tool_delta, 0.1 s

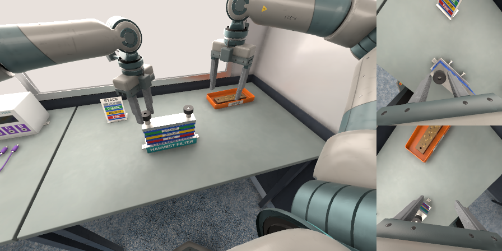R 140 290 500, 0 100 -1, 75 0 -67, 100. L -158 344 420, 1 100 0, 40 -1 92, 53. Base. Head -26 43. Camera 519, 0 69 73, 100 0 0

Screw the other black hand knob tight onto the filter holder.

R500500500 L500500500500500425500 B500500500
